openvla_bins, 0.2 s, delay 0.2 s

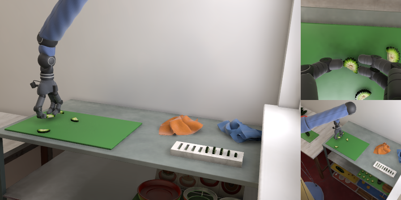R -476 76 1553, -6 96 26, 34 -22 91, 34, tips 0 -29 158, 15 26 159, -15 28 160. Base. Camera 515, 5 -97 -26

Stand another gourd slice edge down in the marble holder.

137 125 114 128 118 125 52 128 128 128 128 128 128 128 128 128 128 128 128
